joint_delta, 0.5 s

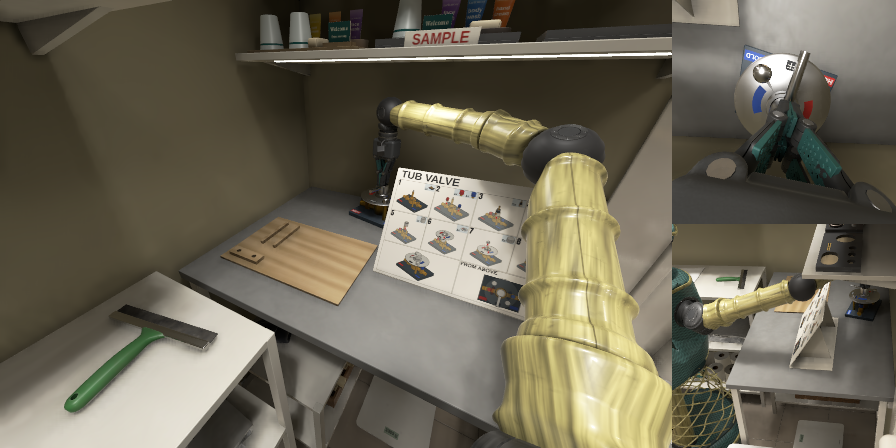R joints 131 56 47 68 112 91 -104, 803 -642 154, 1 -1 -100, 95 31 1, 0. Torso joints 464. Base. Head -30 31. Camera 124 -44 497, 74 -43 -51, -51 -86 0

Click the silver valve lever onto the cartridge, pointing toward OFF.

R498501499502503502501501 B500500500
